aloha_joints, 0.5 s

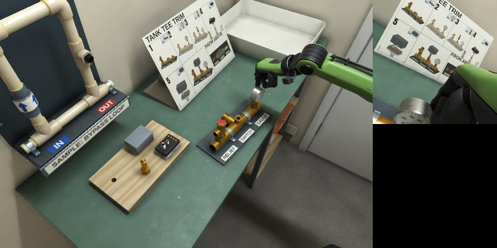R joints 22 19 76 -57 25, 626 -355 122, 12 -6 -99, 89 -43 13, 0, tips 21 44 80, 20 52 126, 6 43 74, -10 40 66. Torso joints 884. Base. Camera 550 398 773, 28 -58 -77, -91 -42 -1
[0.386, 0.330, 1.318, -0.996, 0.443, 0.00, 0.021, 0.044, 0.080, 0.020, 0.052, 0.126, 0.006, 0.043, 0.074, -0.010, 0.040, 0.066, 0.884, 0.000, 0.000, 0.000]

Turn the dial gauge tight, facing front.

[0.401, 0.344, 1.396, -1.085, 0.455, 0.00, 0.022, 0.044, 0.081, 0.020, 0.032, 0.118, 0.006, 0.043, 0.074, -0.010, 0.040, 0.066, 0.884, 0.000, 0.000, 0.000]
